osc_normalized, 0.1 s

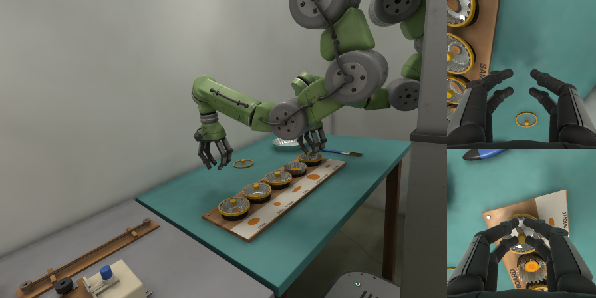R 300 -92 61, -2 -9 -100, -98 22 0, 7, tips 18 -11 146, 18 11 147, -18 14 147, -18 -13 147. L 461 255 102, 0 0 -100, 95 30 0, 28, tips 19 22 147, 18 -22 146, -18 -22 146, -18 22 146. Base. Camera -206 751 413, 74 -60 -30, -66 -74 -15

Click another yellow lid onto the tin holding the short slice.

[0.000, 0.000, 0.000, 0.000, 0.000, 0.000, 0.68, 0.000, -0.031, 0.006, 0.000, 0.038, 0.000, 0.000, 0.037, 0.019, 0.000, -0.038, 0.019, 0.000, 0.000, 0.000, 0.000, 0.000, 0.000, 0.56, 0.000, 0.000, 0.000, 0.000, 0.000, 0.000, 0.000, 0.000, 0.000, 0.000, 0.000, 0.000, 0.000, 0.000, 0.000]
